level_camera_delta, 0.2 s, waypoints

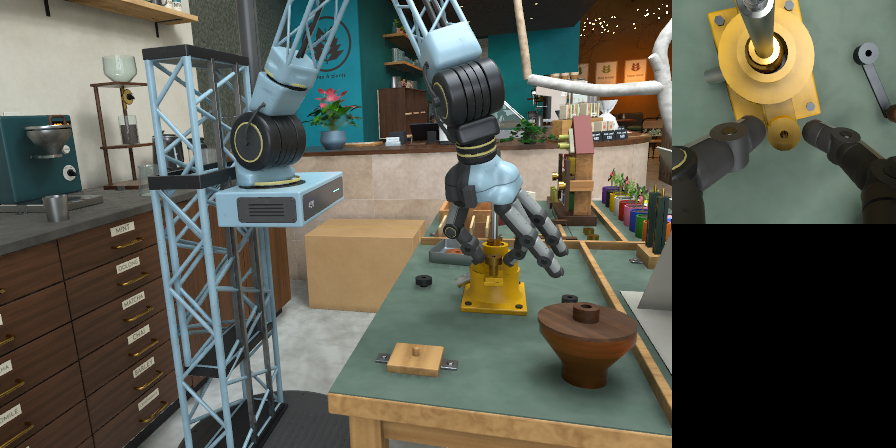R 251 242 811, 21 95 23, 83 -5 -56, 30, tips 0 -27 175, 30 99 175, 0 25 178, -30 102 174. Camera 349, -1 21 98, 100 6 0

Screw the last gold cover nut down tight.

R501500499500450501504t500499500i500513492m500501500r500507495
